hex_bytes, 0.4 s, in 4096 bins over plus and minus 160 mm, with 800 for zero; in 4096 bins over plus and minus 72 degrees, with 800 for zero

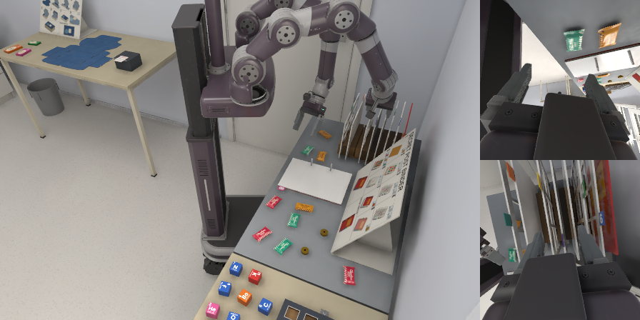R 490 782 1133, 23 86 45, 90 -1 -44, 60. L 235 931 1229, -39 77 -51, 60 -21 -78, 94. Base. Camera 1016, -3 66 75, 100 5 0

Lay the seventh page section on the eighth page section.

8037F9801800800800DBC800800800800800800000800800800
